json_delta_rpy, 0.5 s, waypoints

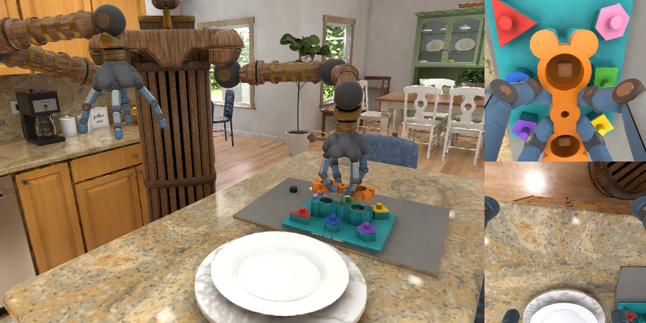R 570 -146 352, 0 0 -100, 0 100 0, 195, tips 0 -110 179, 109 0 179, 0 109 179, -109 0 179. L 697 497 141, -4 4 -100, -100 1 4, 39, tips 0 29 178, 30 -1 178, 1 -29 178, -28 1 178. Base. Camera 1589 2 543, -93 18 -31, 20 98 -3

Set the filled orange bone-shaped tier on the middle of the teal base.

{"right": {"position": {"x": -0.2, "y": -0.1, "z": 0.1}, "rotation": {"roll": 0.0, "pitch": 0.1, "yaw": 0.0}, "middle": {"middle_x": 0.0, "middle_y": -0.1, "middle_z": 0.0}, "ring": {"ring_x": 0.1, "ring_y": 0.0, "ring_z": 0.0}}, "left": {"position": {"x": -0.3, "y": 0.7, "z": -2.2}, "grip": 0.12, "thumb": {"thumb_x": 1.0, "thumb_y": -9.0, "thumb_z": -4.0}, "index": {"index_x": -13.0, "index_y": 7.9, "index_z": -6.0}, "middle": {"middle_x": -7.8, "middle_y": 13.0, "middle_z": -6.0}, "ring": {"ring_x": 12.1, "ring_y": -8.0, "ring_z": -6.0}}, "base": {"forward": -0.1, "left": 0.0, "turn_left": 0.0}}
